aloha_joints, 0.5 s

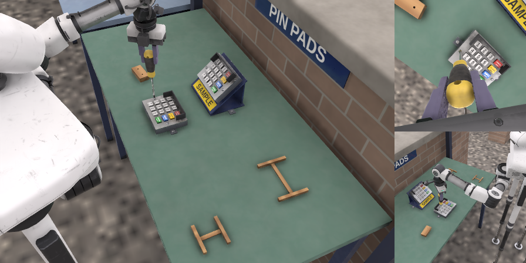R joints -82 105 74 96 -107 -103 -54, 665 258 203, 1 0 -100, 58 -81 1, 31. Torso joints 631. Base. Camera 99 -559 913, 47 49 -73, 73 -69 1
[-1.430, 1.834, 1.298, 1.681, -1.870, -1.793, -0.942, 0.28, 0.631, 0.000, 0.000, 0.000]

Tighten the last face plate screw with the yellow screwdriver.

[-1.429, 1.837, 1.304, 1.675, -1.870, -1.792, 0.226, 0.19, 0.630, 0.000, 0.000, 0.000]
